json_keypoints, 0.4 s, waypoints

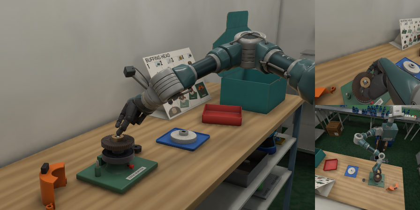R 644 -152 154, 48 30 -82, 52 -85 -1, 30, tips 15 16 124, 15 77 125, 7 44 74, -10 40 66, -21 39 59. Base. Camera 160 743 538, 36 -89 -29, -93 -38 1
{"arm": {"points": [586.3, -188.4, 252.8, 630.9, -131.0, 154.1, 656.8, -173.3, 153.7], "thumb": [15.2, 15.9, 124.3], "index": [15.4, 77.3, 125.3], "middle": [6.5, 43.8, 73.8], "ring": [-9.7, 40.1, 65.9], "little": [-20.9, 39.2, 59.4]}, "base": [0.0, 0.0, 0.000]}

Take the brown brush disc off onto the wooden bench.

{"arm": {"points": [588.5, -187.2, 229.9, 632.2, -129.9, 130.7, 658.2, -172.4, 130.1], "thumb": [15.2, 15.8, 124.3], "index": [15.6, 77.5, 125.8], "middle": [6.6, 43.9, 73.6], "ring": [-9.7, 40.5, 65.0], "little": [-20.7, 39.2, 59.6]}}
